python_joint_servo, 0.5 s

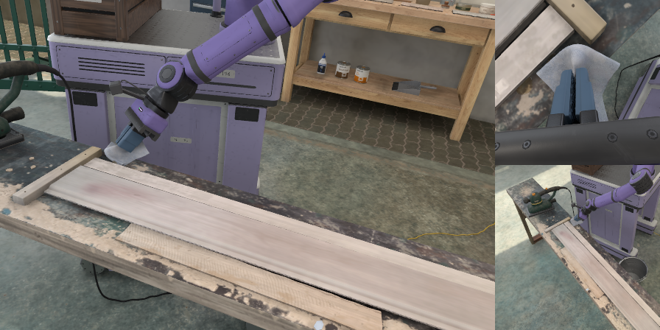R joints 65 79 -53 114 148 22 103, -30 -624 812, -57 -32 -75, -56 83 7, 3. Camera 227 -1479 1285, 3 86 -50, 100 2 9
arm.servo_j([1.131, 1.379, -0.921, 1.991, 2.575, 0.378, 1.802])
arm.gripper.move(0.003)

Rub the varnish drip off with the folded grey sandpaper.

arm.servo_j([1.266, 1.239, -0.747, 1.909, 2.489, -0.016, 2.006])
arm.gripper.move(0.000)
